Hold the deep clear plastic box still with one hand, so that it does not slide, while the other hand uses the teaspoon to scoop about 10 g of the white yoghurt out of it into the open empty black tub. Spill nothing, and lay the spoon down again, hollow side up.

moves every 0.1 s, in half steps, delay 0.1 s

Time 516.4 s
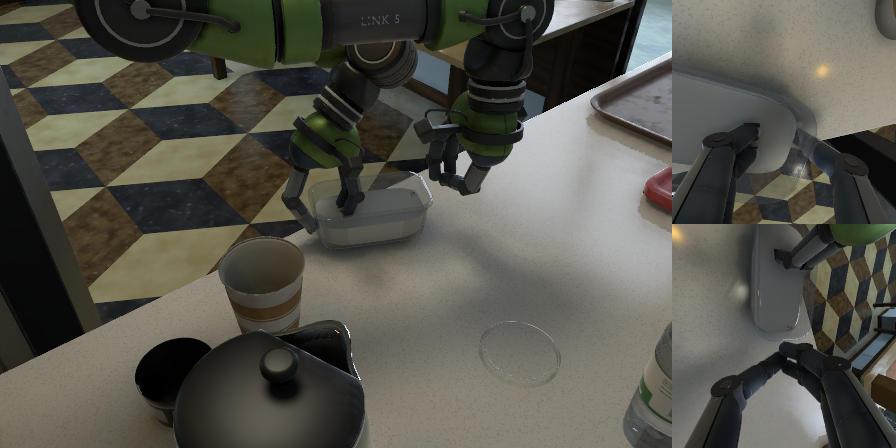C539 R531608410476586545470449581000t500495645i512503646m488503646e455537379 L490625408493599488408489463012t500515646i512486647m488486647e435555461

Lm500499500
hold
hold
L499502502t500498499
hold
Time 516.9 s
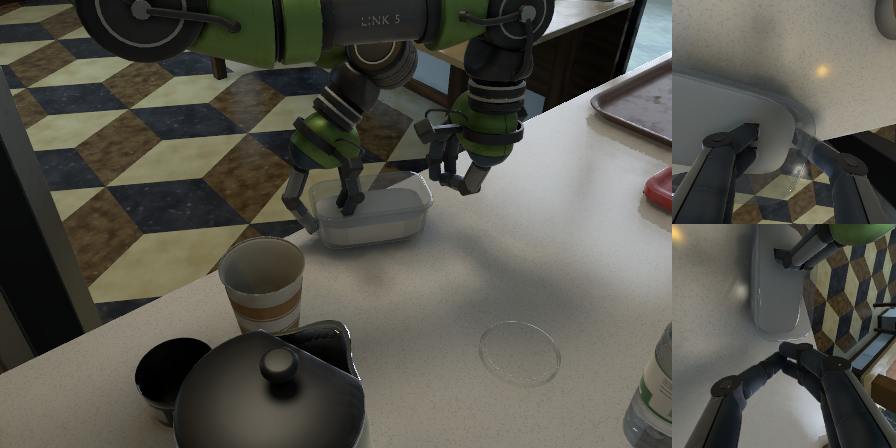C539 R531608410476586545470449581000t500495645i512503646m488503646e455537379 L490625408493599488408489463011t500514645i512486647m488486646e435555461

L500500500
L498500499
Lt500499499
hold
L497502501m500499501
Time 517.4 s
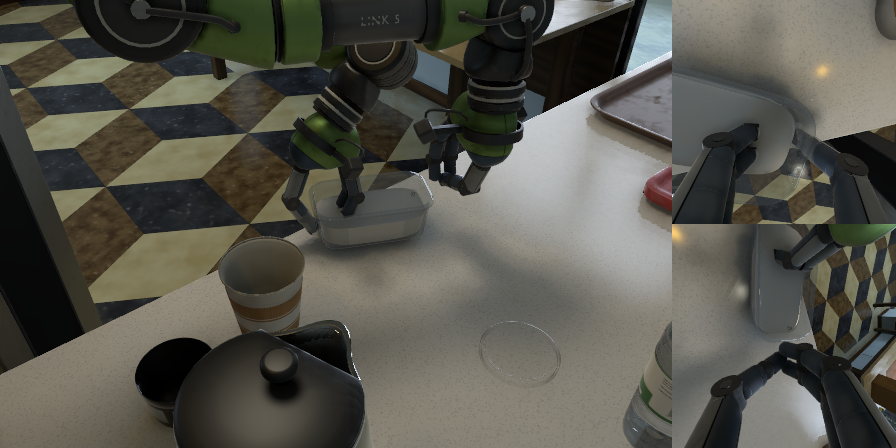C539 R531608410476586545470449581000t500495645i512503646m488503646e455537379 L490625408493599488408489463011t500514645i512486647m488486646e435555461

Lt500499500
L497500501
hold
hold
L498502499t500499500
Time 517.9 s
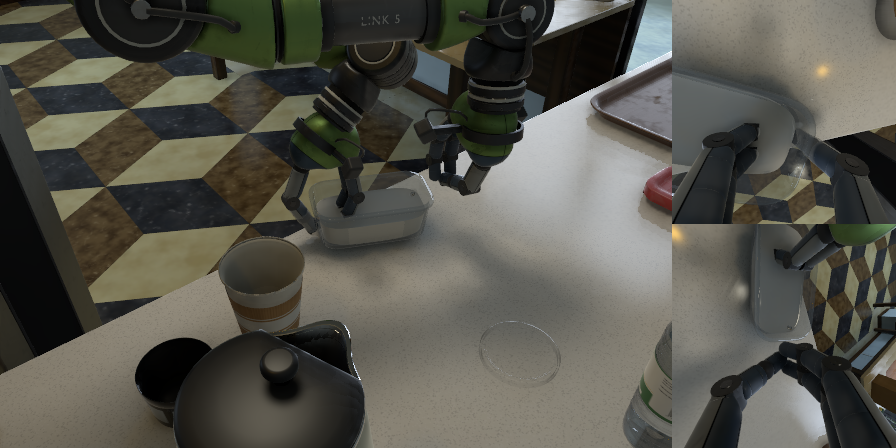C539 R531608410476586545470449581000t500495645i512503646m488503646e455537379 L490625408493599488408489463011t500515645i512486647m488486646e435555461

hold
hold
L497490501m500498501
L496480500
L494480495
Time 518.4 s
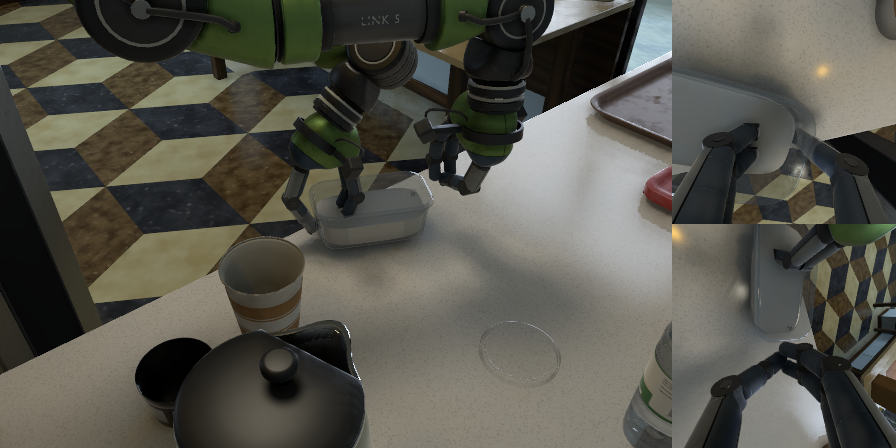C539 R531608410476586545470449581000t500495645i512503646m488503646e455537379 L490625408493599488408489463012t500515645i512485647m488486647e435555461

L490488488m500500499
L491500491m500501499
L494506495t500501500
L496510498
L498510499
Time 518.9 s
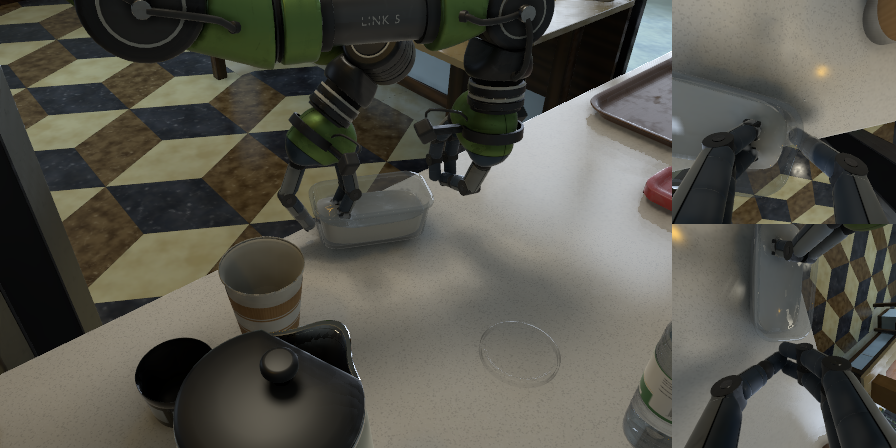C539 R531608410476586545470449581000t500495645i512503646m488503646e455537379 L489623407493599488408489463011t500514645i512485647m488486646e434555461

L497508501
L497506501
hold
hold
Lm500500501
